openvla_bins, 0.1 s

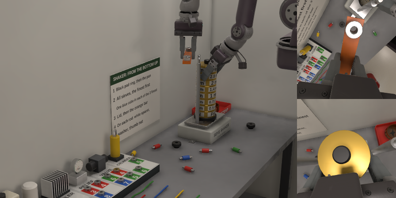R 238 -97 1942, -47 68 56, 55 -27 79, 79. L 139 -155 1749, 0 95 32, 99 4 -12, 27. Base. Camera 776, -1 -95 -32

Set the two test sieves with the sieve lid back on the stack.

128 128 128 128 128 128 255 128 128 128 128 128 128 52 128 128 128
